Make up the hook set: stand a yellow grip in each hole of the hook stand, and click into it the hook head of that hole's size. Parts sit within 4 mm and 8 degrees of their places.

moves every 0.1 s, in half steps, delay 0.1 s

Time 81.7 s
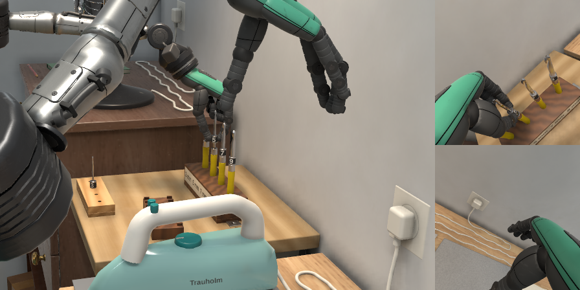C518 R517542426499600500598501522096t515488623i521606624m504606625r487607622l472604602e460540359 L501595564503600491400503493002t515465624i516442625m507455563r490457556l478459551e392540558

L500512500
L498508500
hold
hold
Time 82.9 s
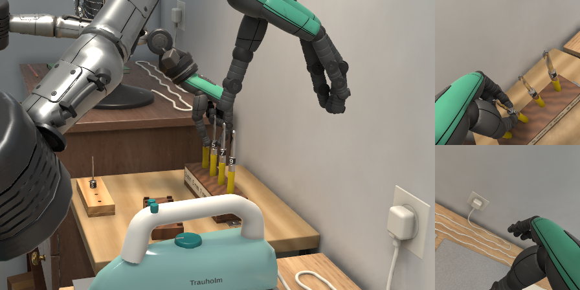C518 R517542426499600500598501522096t515488623i521606624m504606625r487607622l472604602e460540359 L501597564503600491400502493005t515467624i516440626m507455563r490457556l478459551e392541558

L500446502500502504500t500508500i499491500m500501504r500500503l500501502
L498454498500500504500t500506500r500501504l500502505e506478495
L495472484t500505500m500501508r500502507l500501504
L488490471m500500505
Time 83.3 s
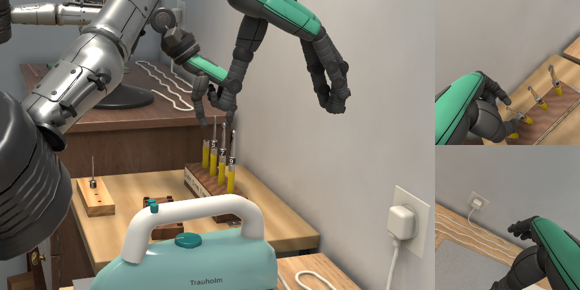C518 R517542426499600500598501522096t515488623i521606624m504606625r487607622l472604602e460540359 L501587564500600491400500493015t515474624i515432626m507456566r490458559l478460554e393538557

L478504476m500499504r500500503l500500502
L475504488m500500502r500500502
L484510499m500500502r500500502
L496518502500500502500m500500502l501500502
